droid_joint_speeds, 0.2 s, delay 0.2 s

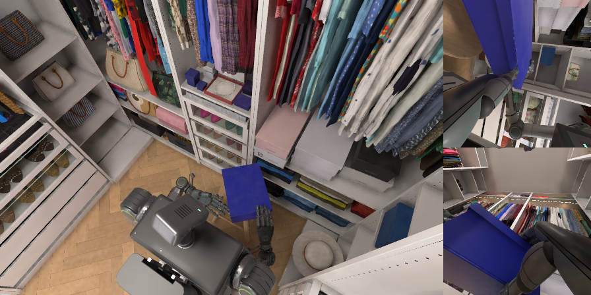R joints -20 -3 88 -39 67 42, 422 -125 648, 81 58 -7, 5 5 100, 112, tips 17 -10 147, 24 124 148, 4 115 151, -15 116 146, -33 117 126. L joints -11 8 103 101 -101 51, 288 104 721, -53 -70 48, -42 71 56, 34, tips 66 -123 88, 31 -168 119, 6 -182 121, -21 -172 116, -47 -144 105. Torso joints 590. Camera -23 -242 2107, 42 31 -86, 52 -85 -5

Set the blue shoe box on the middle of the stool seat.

[0.00, 0.00, 0.00, 0.00, 0.00, 0.00, 0.15, 0.000, 0.000, 0.000, 0.000, 0.000, 0.000, 0.000, 0.000, 0.000, 0.000, 0.000, 0.000, 0.000, 0.000, 0.000, -0.06, -0.11, 0.08, -0.09, -0.03, 0.03, 0.71, 0.000, 0.000, 0.000, 0.000, 0.006, 0.005, 0.000, 0.000, 0.000, 0.000, 0.000, 0.000, 0.000, 0.000, 0.000, 0.000]
